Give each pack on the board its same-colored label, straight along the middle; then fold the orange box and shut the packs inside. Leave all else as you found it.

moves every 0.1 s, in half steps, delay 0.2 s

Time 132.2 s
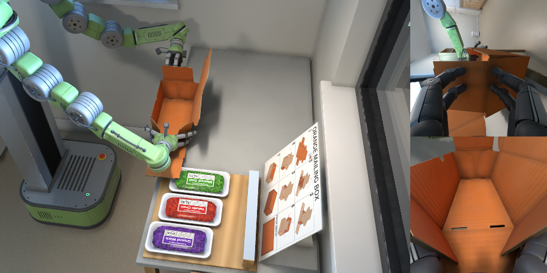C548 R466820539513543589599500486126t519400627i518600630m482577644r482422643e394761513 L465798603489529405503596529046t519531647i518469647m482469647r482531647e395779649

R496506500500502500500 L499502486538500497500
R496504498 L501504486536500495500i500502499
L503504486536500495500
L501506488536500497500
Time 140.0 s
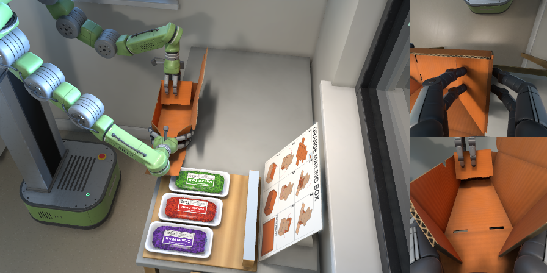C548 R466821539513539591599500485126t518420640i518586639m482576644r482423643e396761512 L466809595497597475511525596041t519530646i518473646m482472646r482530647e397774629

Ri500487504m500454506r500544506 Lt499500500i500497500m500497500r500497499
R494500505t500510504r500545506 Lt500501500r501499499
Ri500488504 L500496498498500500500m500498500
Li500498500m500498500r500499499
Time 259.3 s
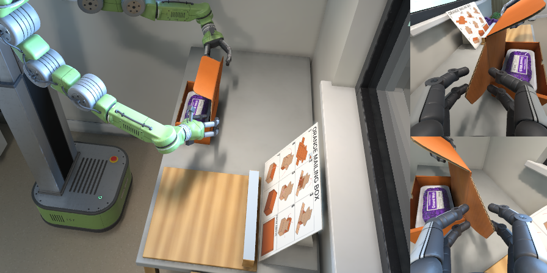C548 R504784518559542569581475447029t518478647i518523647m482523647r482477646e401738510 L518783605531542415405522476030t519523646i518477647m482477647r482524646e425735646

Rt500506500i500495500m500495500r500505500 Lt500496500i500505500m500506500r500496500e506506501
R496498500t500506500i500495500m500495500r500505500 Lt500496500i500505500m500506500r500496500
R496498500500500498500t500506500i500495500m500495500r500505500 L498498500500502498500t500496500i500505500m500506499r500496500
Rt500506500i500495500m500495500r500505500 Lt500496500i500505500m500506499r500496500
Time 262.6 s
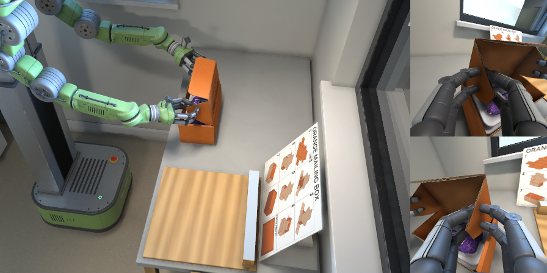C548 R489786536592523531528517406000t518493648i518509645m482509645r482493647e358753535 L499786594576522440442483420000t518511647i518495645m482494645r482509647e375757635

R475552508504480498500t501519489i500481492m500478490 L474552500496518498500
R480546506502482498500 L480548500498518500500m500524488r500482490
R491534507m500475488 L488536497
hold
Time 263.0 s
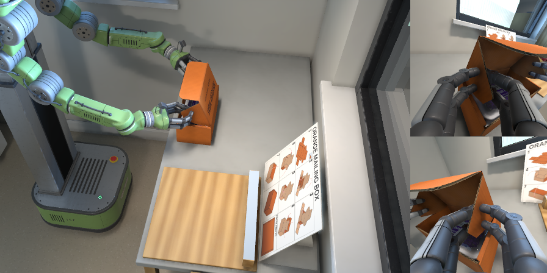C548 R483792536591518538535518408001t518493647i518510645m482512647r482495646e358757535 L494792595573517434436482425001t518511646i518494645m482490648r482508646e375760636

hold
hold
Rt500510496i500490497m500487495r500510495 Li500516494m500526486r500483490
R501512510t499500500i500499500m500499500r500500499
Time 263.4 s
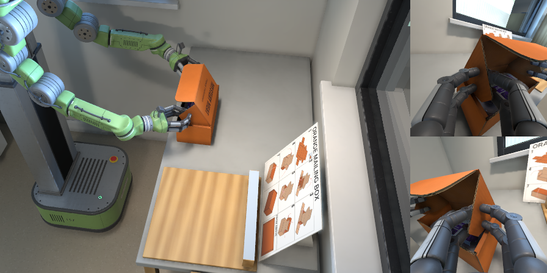C548 R483793536591516539537517409001t518493647i518509645m482513647r482495646e358758535 L493793595572516432435483426002t518511646i518494645m482490648r482508646e375761636

R501510508t500499500i500501500m500501500r500499500
R501506506501494506500t500499500i500501500m500502500r500499500 L497516494
R496502502500494504500t501499500i500501500m500502500r500499500
R488500501500492502500t500498500i500502500m500503500r500498500 Li499515495
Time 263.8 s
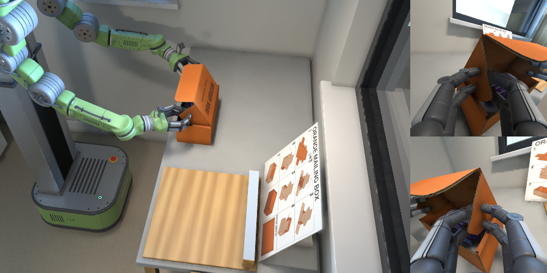C548 R483794537590517541538519409005t517490648i518511645m482514648r482493647e358758535 L493793595572516432435483426002t518512646i518494645m482490648r482508646e375761636

R480500498500492502500t500490499i500509500m500508499r500489499 Li499514495m499527485
R472498497500490502500t500486499i500517500m500513498r500484500
R467496495500490500500t501483499i500524500m500519497r500481500
R469494493500490500500t501483500i500521501m500519499r500481501
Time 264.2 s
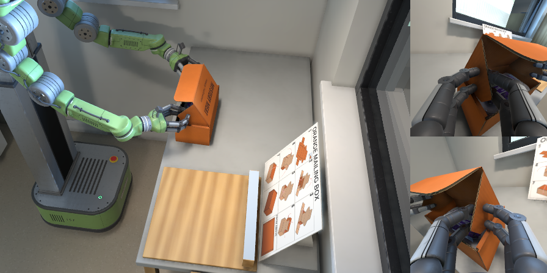C548 R479794537587519545542519411023t518481647i518520646m482522647r482484646e356757535 L493793595571517432434482427001t518512646i518495645m482490647r482508646e375761636

R470494483502486500500i500512501m500510500r500486500
R475488472502482500500i500503501m500502501
R482482455500476500500i500498500
R489474443494472503500i500496500
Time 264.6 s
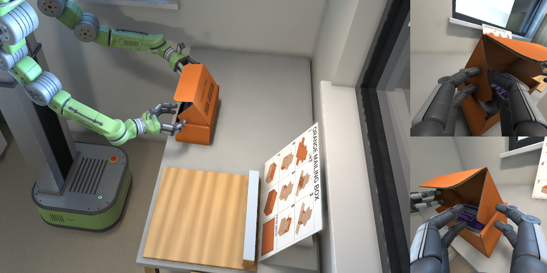C548 R472792534582518554550520416059t519465647i518539647m482538646r482466647e356757534 L493793595571517432434482427001t518512646i518494645m482490647r482508646e375761636

R500456438479468508500i500497500 Li499513495m499528484r499483490
R511440443461466516500
R520428452448464521500 Li499512496m499527485r499483490
R523428464440466524500
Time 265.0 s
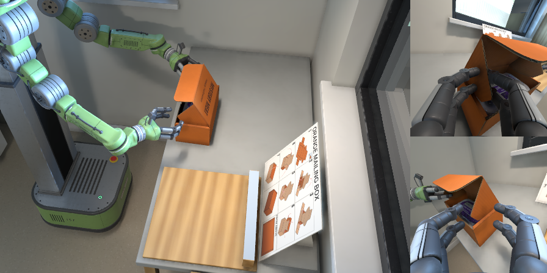C548 R471784523568530566566512426056t519464647i518536647m482536647r482464647e366752526 L493793595571517432434482427001t518512646i518494645m482490647r482508646e375761636

R527432483436468522500
R528440503436468522500
R531452533438468522500
R535464557438468524500
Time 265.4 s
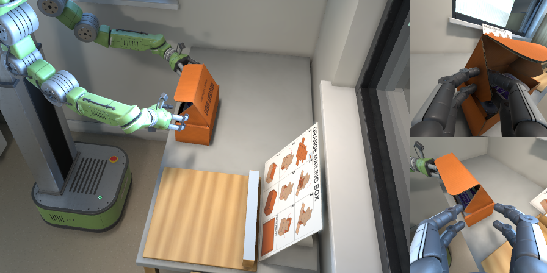C548 R475772519546567558581495442056t519464647i518536647m482536647r482464647e380740520 L493793595571517432434482427001t518512646i518494645m482490647r482508646e375761636

R537472573438468524500
R538474581438468522500 Lt501481491i499513496m499527484r499483490
R536478587440468520500
R534480589442470519500
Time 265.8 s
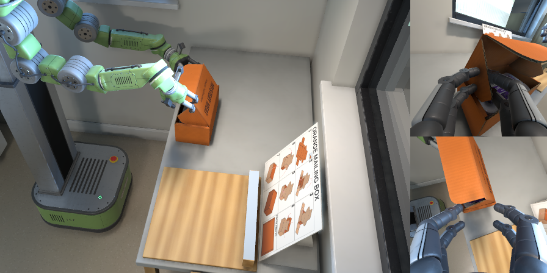C548 R482767532522593531593490466056t519464647i518536647m482536647r482464647e396728528 L493793595571517432434482427001t518512646i518494645m482491647r482508646e375761636

R528486588455478514500
R522494584471486509500
R513504579486492505500
R509510572
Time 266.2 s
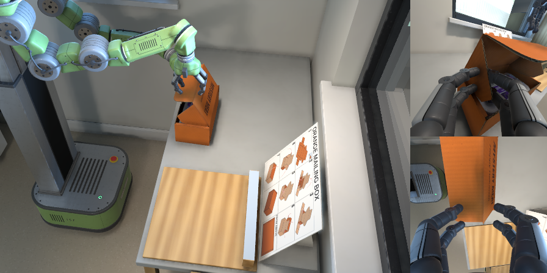C548 R488764549508600501599493485056t519464647i518536647m482536647r482464647e408719542 L493794595571517432434483427001t519512646i518495646m482491647r482508646e375761636

R505522556
R503534538500500498500
R500544518
R497544506
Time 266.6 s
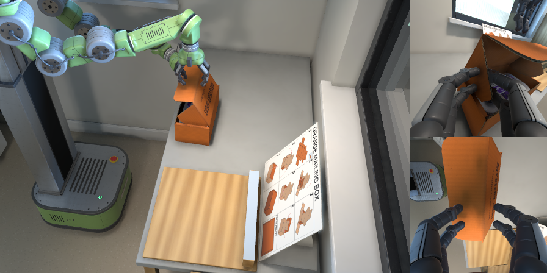C548 R490768561507600499599493487056t519464647i518536647m482536647r482464647e411719548 L493794595571517432434483427001t519512646i518494646m482491647r482508646e375761636

R498530498 Li499512495m499527484r499482490
Rr500499500
hold
hold
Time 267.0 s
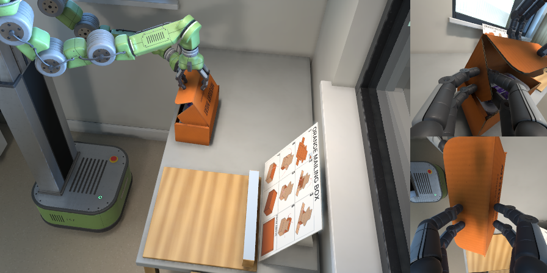C548 R489775562507600499599493487056t519464647i518536647m482536647r482465646e410722549 L493794595571517432434483427001t519512646i518494646m482491647r482508646e375761636

hold
hold
R502502496
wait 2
Rr500500501 Lm499528483r499482489
hold
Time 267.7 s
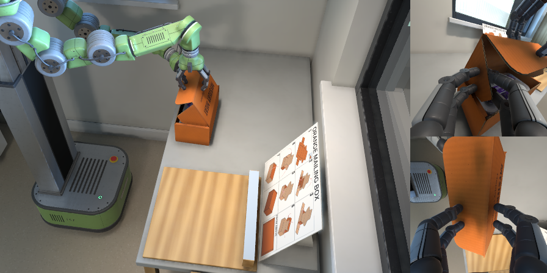C548 R490775562507600499599493487056t519464647i518536647m482536647r482463646e410722549 L493794595571517432434483427001t519512646i518494646m482491647r482508646e375761636

Lt500485493i500510496m499522488r499486492
L495512494t500495498i500503499m500508497r500495498
Lt500501500i500499500m500499500r500501500
Rr500501500 L495510494t500501500i500499500m500499500r500501500
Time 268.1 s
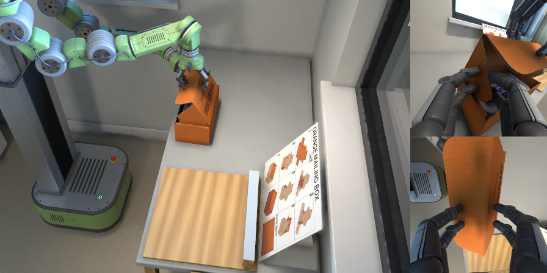C548 R490775562507600499599493487056t519464647i518536647m482536647r482463647e410722549 L493794595571517432434483427002t519512646i518494646m482491647r482508646e375761636

L497504494t500502500i500498500m500498500r500502500
Rr500502499 L496498498t500502500i500498500m500498500r500502500
L492496501500504500500t500505500i500492501m500493500r500507500
L484496505500506500500t500511500i500483501m500486499r500512500
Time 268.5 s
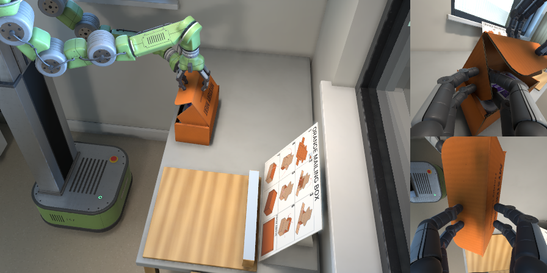C548 R490775561507600499599493487056t519464647i518536647m482536647r482463647e410722549 L493795595570518431434481428006t519514647i518493646m482489647r482510647e375760636

L477496508500508500500t500515500i500480500m500482498r500516500
L471496511500508500500i500484500m500486499r500515500
L471496513500510500500t500505500m500493500
L471494515500510500500r500505500
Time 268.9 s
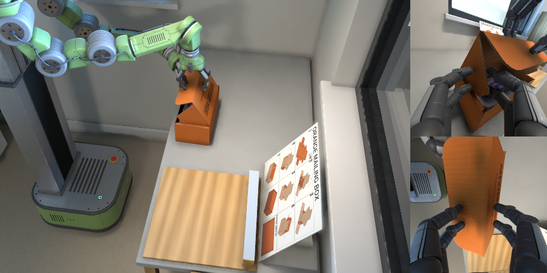C548 R490775561507600499599493487056t519464647i518536647m482536647r482464646e410722549 L490794596567519429431481430031t519525647i518478647m482477646r482521647e374760636

L475492516500512500500i500499500
L485488530500516500500
L494486547500522500500
L495488559498524500500
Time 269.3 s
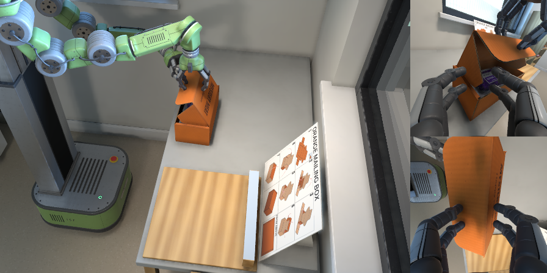C548 R490775561507600499599493487056t519464647i518536647m482536647r482465646e410722549 L484793599561519423426480436045t519530647i518470646m482469646r482530647e373760637

L494494561498522500500
Rr500500501 L483510556500514500500
L471524551502508500500
Rr500500501 L462536546
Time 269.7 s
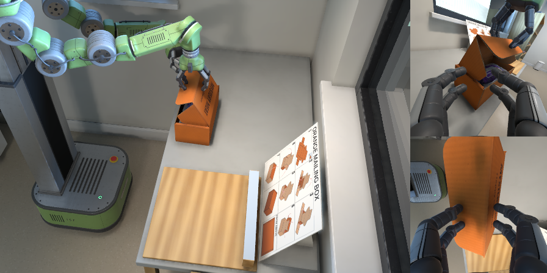C548 R490775561507600499599493487056t519464647i518536647m482536647r482464646e410722549 L483791611549518415417480448045t519530647i518470646m482469646r482531647e381759642

L464532542
L476524524
Rr500499500
L498500498500500500500
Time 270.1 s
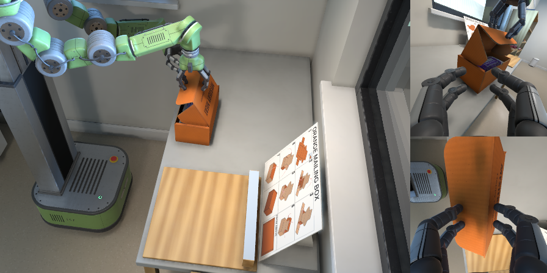C548 R490775562507600499599493487056t519464647i518536647m482536647r482464647e410722549 L476798620548518414416480449045t519530647i518470646m482469646r482531647e380760644

hold
R496502498 L498498498
R488512499499502494500e482528500
R480524498499504488500 Le506496501
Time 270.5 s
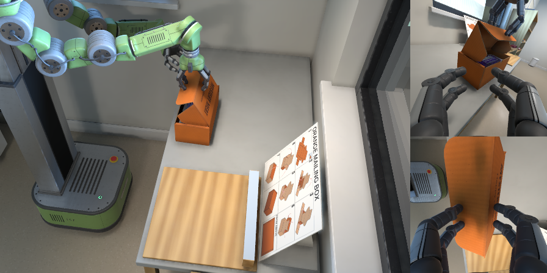C548 R490775562507600499599493487056t519464647i518536647m482536647r482464647e410722549 L476799621548518414416480449045t519530647i518470646m482469646r482531647e380760644

R474532498499504486500
R474530498499504484500r500500499
R474536498499504484500
R476534498497504486500m500499500r500501499
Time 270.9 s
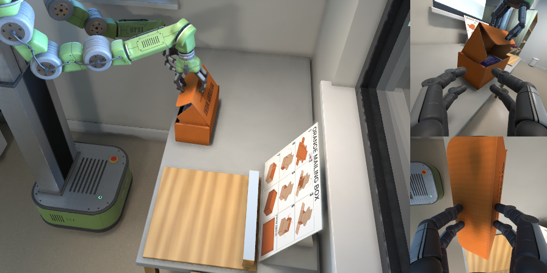C548 R487779562515599498598485484057t519464647i518537647m482537647r482463647e401731548 L476798621548518414416480450045t519530647i518470646m482469646r482531647e381759644

R484524497r500501500
R492514497500502498500i500498500m500498500
hold
R498504496500500500500
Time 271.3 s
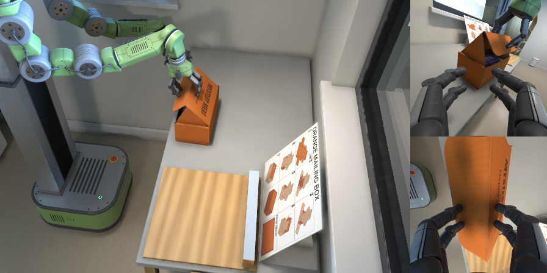C548 R484784562523597496596477483058t519464647i518537647m482537647r482463646e395737548 L476798621548518414416480449045t519530647i518470646m482469646r482531647e381759644

Rt499501499i500497499m500498500
Rt499503499i500495499m500495499r500504500
R498506498499500492500t500507499i500490499m500490499r500510499
R496510498496500482500i500491499m500491499e470534499
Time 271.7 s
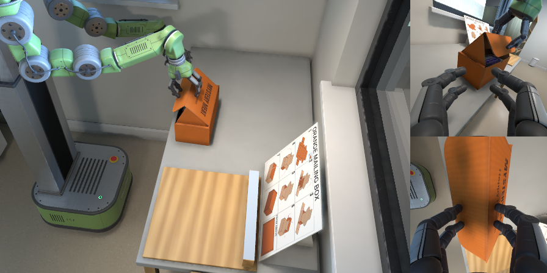C548 R484784562523597496596477483056t518464646i518536646m482537646r482463646e395737548 L476799621548518414416480449045t519530647i518470646m482469646r482531647e381759644

R494510499496500478500e462542498 Le502498502
R494510499496500476500r500505499
R496508498496500476500
R496512498496500476500
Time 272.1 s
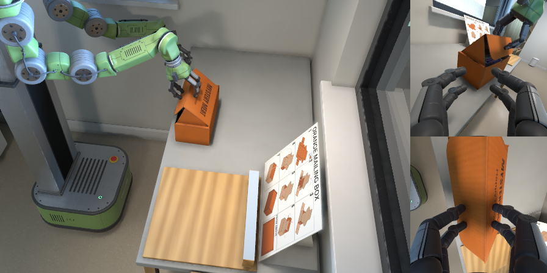C548 R484786562536593494592464483046t519469646i518531646m482532646r482469646e388744547 L476798621548518414416480449045t519530647i518470646m482469646r482531647e381759644

R498512498496500476500r500502500
R498512498496500476500
R496516498496500474500r500502500
R492522499496500476500i500498500
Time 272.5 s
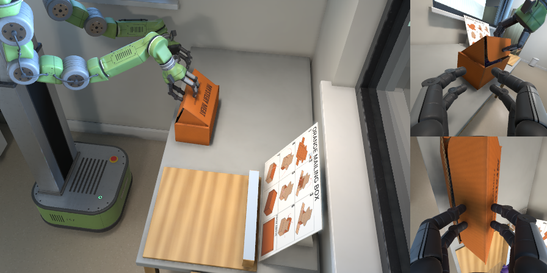C548 R484788562550586491585449485043t519470646i518530646m482530646r482470645e380750547 L476798621548518414416480449045t519530647i518470646m482469646r482531647e381759644

R488528499499500490500t500505500i500494500m500494500r500507500
R490532499500500502500
R494524499501500506500t500503500i500496500m500496500r500504500
Rt500501500i500499500m500499500r500501500
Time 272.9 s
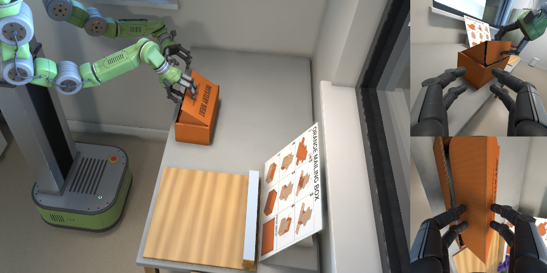C548 R482792562557581490580442485039t519473646i518527646m482527646r482473646e374754546 L476798621548518414416480449045t519530647i518470646m482469646r482531647e381759644

Rt500499500i500502501m500501501r500499500
Rt500499500m500502501
R498504498502500502500
R494502503503500510500i500499499m500499499
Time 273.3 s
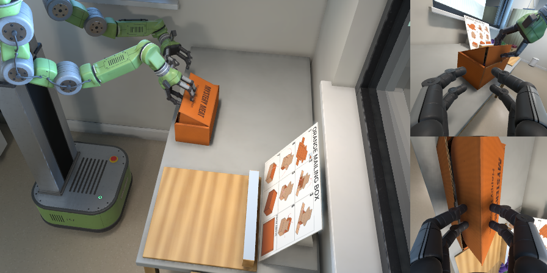C548 R482793562556582490581443486041t519472646i518528646m482528646r482472646e374754546 L476799621548518414416480449045t519530647i518470646m482469646r482531647e381759644

R491502507504500520500i500499499m500499499
R491500507504500524500t500499500i500499499m500499499r500499500
R489498507504500526500t500498500i500500499m500500499r500498500
R488496505504500526500t500497500i500501500r500497500
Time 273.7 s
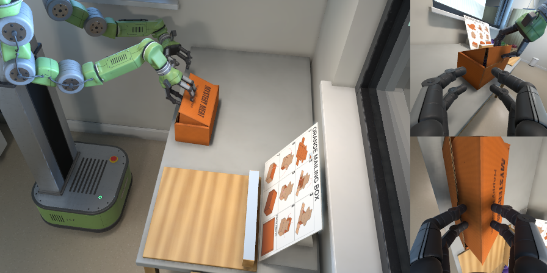C548 R481793563547588492586452484043t519471646i518530646m482530646r482472646e378751546 L476798620548518414416480449045t519530647i518470646m482469646r482531647e381759644

R488494503504500526500t500494500i500504500m500503500r500494500
R488494501504500526500t500489500i500510500m500510500r500489500
R488498501504500524500t500489500i500512500m500512500r500489500
R486506501504500522500i500511500m500511500
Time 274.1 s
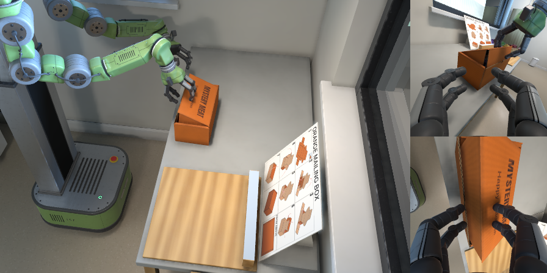C548 R479793564533594494593467483053t519466646i518535646m482535646r482467646e383747547 L476798621548518414416480449045t519530647i518470646m482469646r482531647e381759644

R486514501504500518500i500508501m500508501
R484522499503500514500
R486528499503500512500m500501501r500499501
R488532499501500512500i500499501m500499501
